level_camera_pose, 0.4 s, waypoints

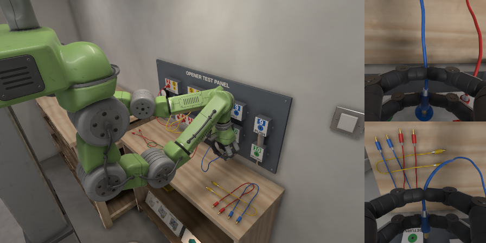R 138 588 700, 9 99 8, -63 0 78, 0, tips 19 -7 130, 18 6 130, -18 10 129, -18 -12 130. L 145 631 891, 8 97 24, -68 -12 72, 0, tips 19 7 129, 18 -4 130, -18 -11 130, -18 12 130. Base. Camera 805, -3 51 86, 100 6 0
R535647425509599508437500578000t500500500i500500500m500500500r500500500 L536658473508597524432488572000t500500500i500500500m500500500r500500500 B500500500

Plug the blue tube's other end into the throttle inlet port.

Rt500509494i500484490m500487492r500514492 L538655474508597524432488572000t500492495i500514490m500514492r500486492
